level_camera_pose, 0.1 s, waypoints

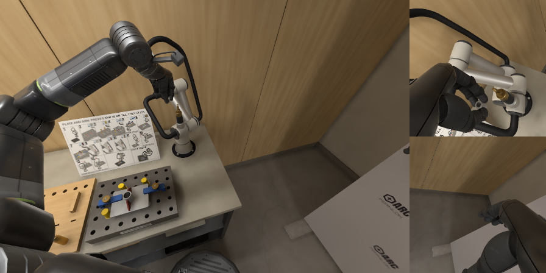R 486 275 179, 0 100 0, 37 0 93, 96, tips 15 -12 123, 21 106 124, 4 106 125, -13 107 122, -28 104 102. L -137 278 490, -1 100 2, -17 2 -98, 5, tips 15 -36 124, 24 -56 125, 6 -58 125, -10 -43 56, -22 -42 51. Base. Head 12 44. Camera 710, 0 70 72, 100 0 0
R621569295500600500537500593096t500500500i500500500m500500500r500500500l500500500 L466570372499600502483502402005t500500500i500500500m500500500r500500500l500500500 B500500500 E500500

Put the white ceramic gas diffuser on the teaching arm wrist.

L471572380500600500483500402000t501490497i499505498m500506498r500501500l501500500 E497499
